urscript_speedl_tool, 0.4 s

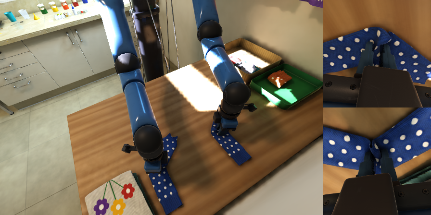R -67 586 191, 0 100 0, -2 0 -100, 17. L 207 586 336, 0 100 0, 2 0 100, 18. Base. Camera 601, -7 77 63, 100 8 0

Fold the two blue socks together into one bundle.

speedl(in_tool([0.000, 0.001, -0.002, 0.00, 0.00, 0.00]), a=5) # right
rq_move(217) # right
speedl(in_tool([0.000, 0.000, -0.001, 0.00, 0.00, 0.00]), a=5) # left
rq_move(217) # left
set_base([0.000, 0.000, 0.000])
